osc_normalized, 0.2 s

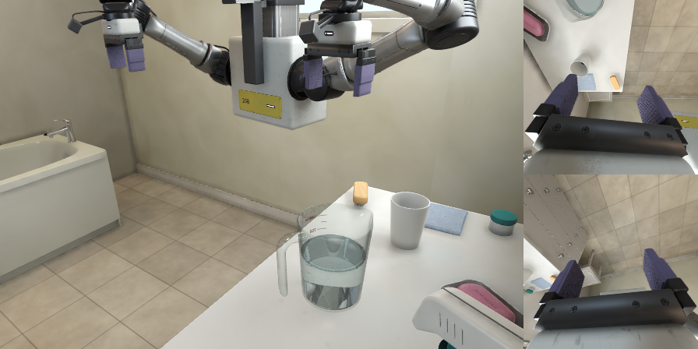R 517 -6 346, 0 0 -100, 0 -100 0, 94. L 375 522 333, 0 0 -100, 0 -100 0, 94. Camera 931 930 461, -62 -68 -40, -73 68 -3

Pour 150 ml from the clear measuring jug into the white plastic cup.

[0.008, 0.121, 0.000, 0.000, 0.000, 0.060, -1.00, -0.117, 0.094, 0.000, 0.000, 0.000, 0.060, -1.00]
